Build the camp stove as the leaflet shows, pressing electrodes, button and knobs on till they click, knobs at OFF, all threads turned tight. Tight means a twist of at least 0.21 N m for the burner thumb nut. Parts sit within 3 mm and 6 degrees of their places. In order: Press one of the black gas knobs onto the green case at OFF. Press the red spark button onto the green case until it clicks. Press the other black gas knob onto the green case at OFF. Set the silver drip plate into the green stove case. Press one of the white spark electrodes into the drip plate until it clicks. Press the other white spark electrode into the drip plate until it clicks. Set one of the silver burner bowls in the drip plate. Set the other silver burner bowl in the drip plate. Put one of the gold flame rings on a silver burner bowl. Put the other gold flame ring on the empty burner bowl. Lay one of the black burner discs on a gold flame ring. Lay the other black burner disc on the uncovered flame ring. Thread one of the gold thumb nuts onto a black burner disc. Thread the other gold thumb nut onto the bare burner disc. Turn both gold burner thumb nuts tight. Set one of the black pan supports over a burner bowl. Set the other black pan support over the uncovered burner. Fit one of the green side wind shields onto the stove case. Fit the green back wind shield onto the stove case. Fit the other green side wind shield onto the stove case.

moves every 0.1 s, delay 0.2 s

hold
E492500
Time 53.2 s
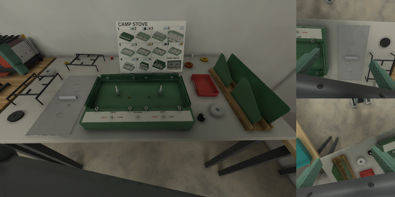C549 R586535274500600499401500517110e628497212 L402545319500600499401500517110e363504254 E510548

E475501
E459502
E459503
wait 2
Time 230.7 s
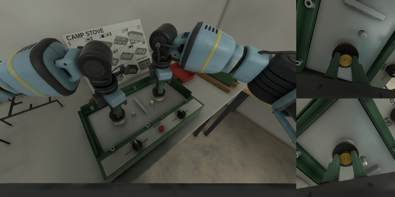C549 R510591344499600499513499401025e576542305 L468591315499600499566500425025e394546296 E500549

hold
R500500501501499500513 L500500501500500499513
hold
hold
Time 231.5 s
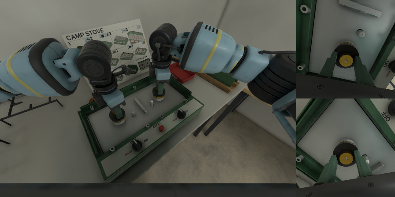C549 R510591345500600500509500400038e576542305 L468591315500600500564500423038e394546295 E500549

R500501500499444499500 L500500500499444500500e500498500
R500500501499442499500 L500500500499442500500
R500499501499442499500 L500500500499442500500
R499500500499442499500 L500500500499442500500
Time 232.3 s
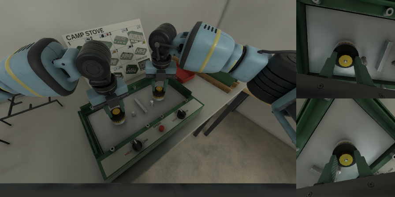C549 R510591345500600499600500507038e575542305 L468591315500600500579500561038e393546295 E500549

R499500500499442499500 L500500500499442500500e500498500
R499500500499442499500 L499500500499441500500
R500500500499443499500 L500500500499442500500
R500500500499442499500 L500500500499442500500e500498500
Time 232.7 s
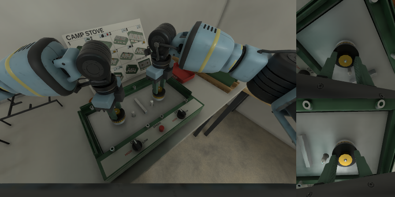C549 R510591345501600499559500581038e575541305 L468591315500600500503500600038e393545295 E500549

R500500499499441499500 L500500500499442500500
R499499499499442500500 L500499500499442500500
R500499500499443500500 L500499500499443500500
R500500500499442499500 L500500500499442500500e500497500
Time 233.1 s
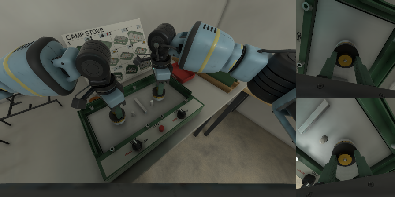C549 R510591344501600500476500597038e575541305 L468591314500600500426500567038e393544295 E500549

R500501499499442499500 L500500500499442501500
R500500499499442499500 L500500500499442500500
R501500500499442499500 L500500500499442500500
R501500500499442499500 L500500500499442500500e500498500
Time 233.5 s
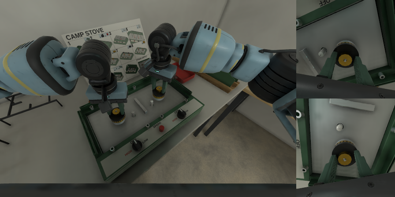C549 R510591344500600501410500544038e575541305 L468590314500600500401500486038e393544295 E500549

R501500500499442499500 L500500500499442500500
R501500500499446499500 L500500500500446500500
R500500500499466499500 L500500499500466500500
R500500500 L500500499500488500500
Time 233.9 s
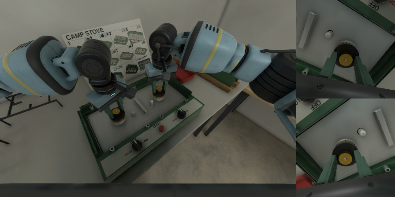C549 R510591344500600501408500460038e576541305 L468590315500600500446500416038e393544295 E500549

R500500500500498500500 L500500500
hold
hold
R500500500500501500462 L500500500500500500462
hold
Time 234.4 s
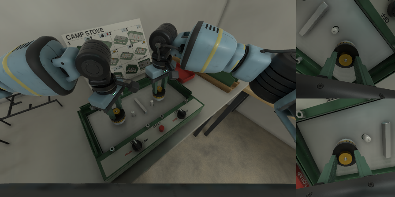C549 R510591344500600500418500442038e576541305 L468590314500600500464500407038e393544295 E500549

R500500500500500500500
hold
R500500500500504500500 L500500500500504500500
R500500500501523500500 L500500500500524500500
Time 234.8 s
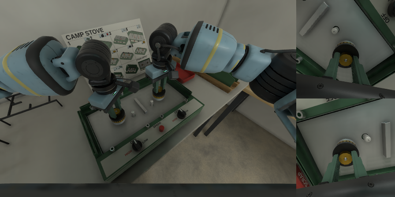C549 R510591344500600500418500443027e576541305 L468590314500600500465500407026e393544295 E500549

R500500500501544501500 L500500500500544500500e500498500
R499500500501554501500 L500500500501554500500
R499500500501555501500e499497500 L500500500501555500500
R499500500501555501500 L500500500501555500500
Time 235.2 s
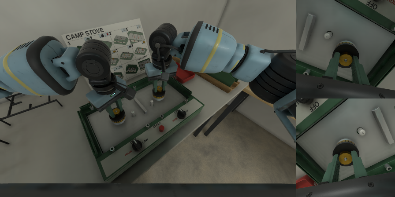C549 R510591344500600501401500484027e576541305 L468590314500600500428500431026e393544295 E500549

R499500500501556501500 L500500500501556500500
R499500501502556501500 L500500500501556499500e499499499
R498500501502556501500 L499500500501556499500
R498500501502555502500 L499500500501556500500
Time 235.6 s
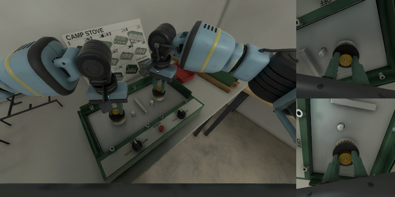C549 R510591344501600499422501562027e575541305 L468590315500600500400500507026e394545295 E500549

R498500502502555502500 L499500500501556500500
R499500502502556501500 L499500500501556500500e499500500
R499500502503556501500 L499500500501555500500
R499500502503556501500 L499500500501555500500
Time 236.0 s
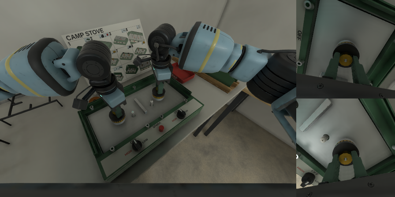C549 R510592344501600498494502600026e574541305 L468591315500600500439500579026e393545295 E500549

R499500502503556501500 L499500500501556500500e500499500
R499500502503556500500 L499500501501556500500
R500500503502555500500e500497500 L499500501502556500500
R500500502502555500500 L499500501502556500500
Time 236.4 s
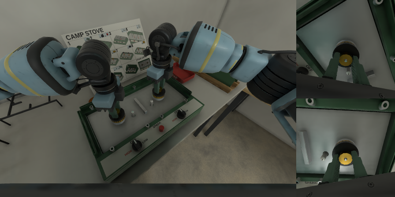C549 R510591344500600498570501571026e575542305 L468590314500600499518501598026e393545295 E500549

R500501502502555500500 L499500501502555500500e498499499
R500501502502556500500 L499501501501556499500
R500501502502552500500 L499501501501552499500
R500501502502533500500 L499501501501532499500
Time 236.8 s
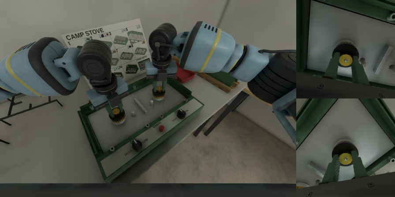C549 R510591344500600498600500496026e575542305 L468591314500600499585501553026e394545295 E500549

L500501501501512499500
hold
hold
R500501502501517501500 L500501501501518500500
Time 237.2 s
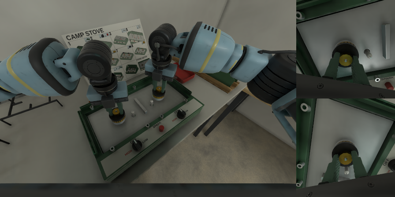C549 R510591344500600499591499458026e575542305 L468591315500600499599500516026e394546295 E500549

R500501502501534501500 L500501501501536499500e498498499
R501500502501540501500 L500501501501543499500
R501500502502540501500 L500501501501543500500
R501500501502541501500 L500501501501544500500
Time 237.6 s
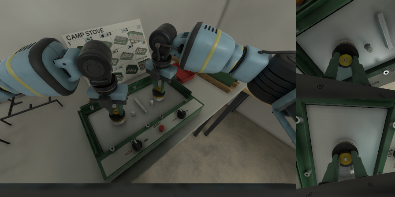C549 R510591344500600499573499432026e575542305 L468591315500600500598500482026e394546296 E500549

R501500501501538501500 L500501501501541500500
R501500501501524500500 L500501501500526500500
R501500501501509500500 L500501501500510500500
hold
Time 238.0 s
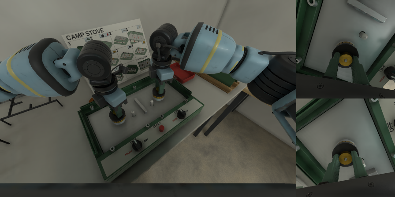C549 R510591344499600499527499404026e576542305 L468591314500600500572500430026e394546295 E500549

hold
R501500501501501500512 L500501501500501500512
hold
hold
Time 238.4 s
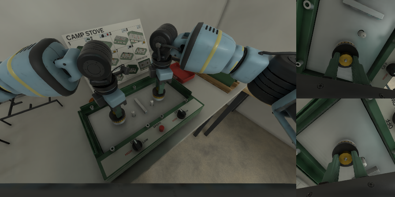C549 R510591344499600499525499403026e576543305 L468591315499600500569500428028e394546295 E500549

hold
R500498500 L500497499
R500487500 L499486500e499490500
R503475499 L496475501500499500500e497484499
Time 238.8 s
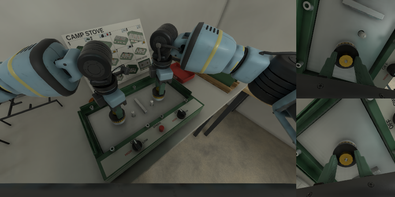C549 R510591344499600500524500403038e576542305 L468591315499600500568500427038e394546295 E500549

R515468497500499500500 L485470505500495500500e490484494
R530469495500497500500 L474473509500489500500e483487489
R545476493499491500500 L465481512500473500500e476491484
R556486492499485499500 L459492514500457500500e472495480
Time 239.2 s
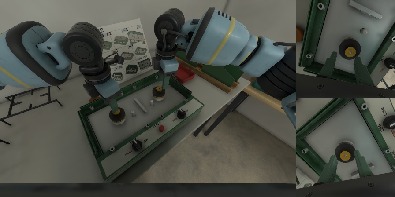C549 R515581344499600500525501403038e578538305 L463581316500600500572500431038e392541294 E500549

R562492492499484499500 L451499517500450500500
R562495491500486500500 L445503519500449500500
R562498491499487500500 L441506520500449500500
R563499491499487500500e544501470 L440507520500449501500e476502474
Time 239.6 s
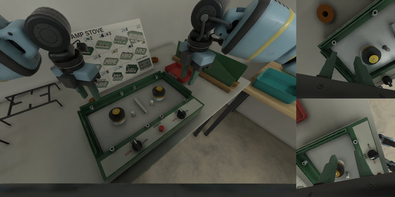C549 R539574340499600500544501410038e597535298 L444577322500600500599500487038e380538286 E500549

R562499491499487500500e540500468 L441506520499450501500e480500476
R562499491500487500500 L440506521500449500500e485501481
R562499491500486499500 L440507520500450500500e488502484
R562499491499486499500 L440508520500450500500e490502486
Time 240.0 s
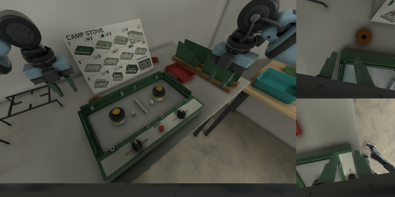C549 R567574337499600500561501421038e617537285 L418580331500600500580500560038e370540275 E500549

R562498491499487500500 L440506521500450500500
R563499491500487500500 L440506521500449500500
R563498491500486500500 L441506521500450501500
R562499491500486499500 L444506519500453500500
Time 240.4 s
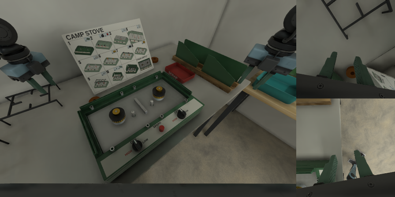C549 R594573332499600500575501434038e630538270 L392583340500600500516500599038e365541268 E500549

R562499491500487499500 L456505515500463500500
R561498491499487500500 L471504511500475501500
R562498491500487500500e508497482 L486502506500488501500
R562499492500486500500e505496486 Le501496501
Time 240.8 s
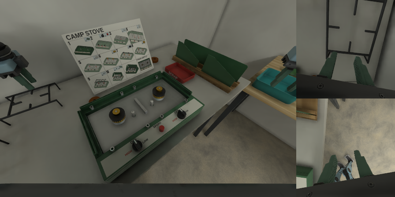C549 R622572329499600500587501451038e637539258 L370585347500600500455501589038e367542270 E500549

R561499491500486499500 L501499501501500500500
R557499492500487499500
R545499494500490499500
R530498496500493499500 L500500500
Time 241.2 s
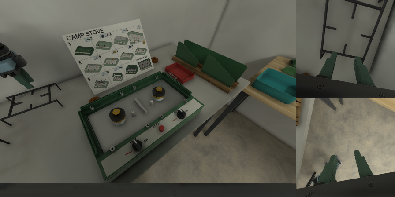C549 R648572325499600500595501469038e639539252 L368586348500600500449500586038e367541272 E500549

R514499498
R505500500
hold
R499500500500500500500
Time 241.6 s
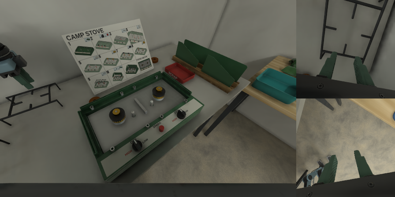C549 R660572323500600500597501478038e639538252 L368586348500600500449500586038e367541271 E500549

R499500500500500500490 L500502500500500500490
L501513500
L501526500499500500500
L500536500
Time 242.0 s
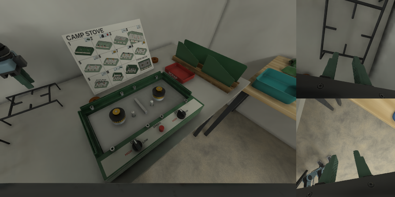C549 R660572323500600500597500478029e639538252 L368586348500600500449500586028e367541271 E500549

L500538500
L500532499
L500521500
L500510500
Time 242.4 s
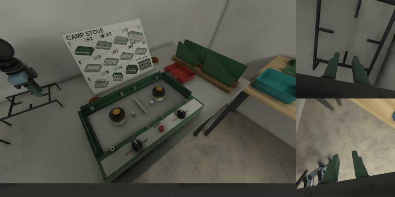C549 R660572323500600500597500478028e639538252 L368602348500600499449501586028e367547271 E500549

hold
hold
hold
L500500500500500500472
hold
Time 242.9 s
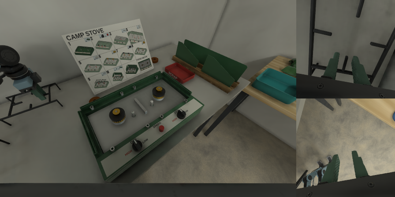C549 R660572323500600500597500478028e639538252 L368606348500600499449500586028e367549271 E500549

hold
hold
hold
hold
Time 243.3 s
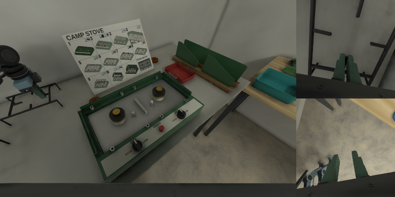C549 R660572323500600500597500478028e639538252 L368606348500600499449500586005e367549271 E500549

L500493500
L501480500
L504465498
L510455496e498482498
L519454493500501501500e498482498
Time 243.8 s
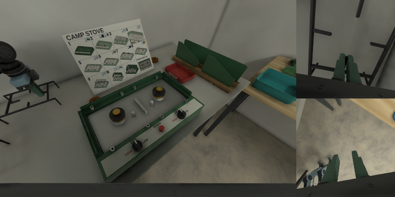C549 R660572323500600500597500478028e639538252 L369600348500600499449501586005e367548271 E500549

L527458490500503500500e498486498
L537466486499509500500e498489496
L548472483500518500500
L556479481500522500500
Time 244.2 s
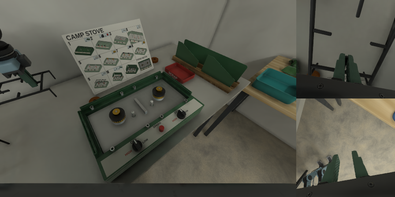C549 R660571323500600500597500478028e639538252 L378581344500600500452500588005e366541269 E500549

L561487479499522500500
L561494479499520500500
L562497480500519499500e509496512
L563499482500518499500
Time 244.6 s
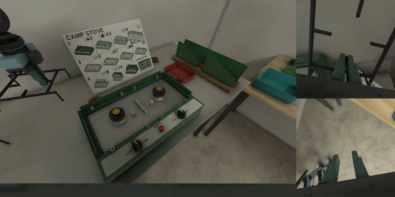C549 R660571323500600500597500478028e639538252 L402574336499600500481500598005e366538270 E500549

L564499485499518500500
L565500488499519500500
L566499491500519500500e532496532
L565499495500518500500e536495532
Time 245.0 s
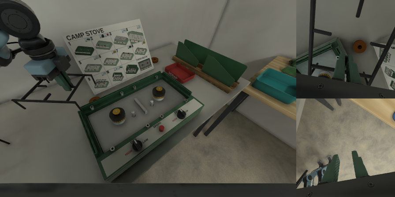C549 R660572323500600500597500478028e639538253 L429573329500600500508500600005e372538277 E500549

L565499497500518500500e543495533
L565499501500518499500e547496531
L565498505500518499500e550496528
L564498508500518500500e554497525
